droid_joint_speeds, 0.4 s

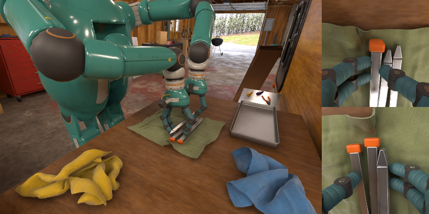R joints 73 34 -72 99 62 -85 -96, 445 -42 825, 16 0 -99, -98 7 -16, 38, tips 0 -28 145, 12 27 146, -12 27 146. L joints 102 40 -109 96 -84 55 70, 443 83 834, 1 0 -100, 100 -6 1, 9, tips 0 13 145, 12 -12 146, -12 -12 147. Torso joints 483. Base. Camera 655 -511 1138, -47 78 -41, 85 53 3

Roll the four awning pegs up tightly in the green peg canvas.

[0.00, 0.00, 0.00, 0.00, 0.00, 0.00, 0.00, 0.70, 0.000, 0.000, 0.000, 0.000, 0.000, 0.000, 0.000, 0.000, 0.000, -0.01, -0.01, 0.00, -0.01, -0.01, -0.01, 0.00, 1.00, 0.000, 0.026, 0.013, 0.000, -0.018, 0.008, 0.000, -0.024, 0.010, 0.000, 0.000, 0.000, 0.000]
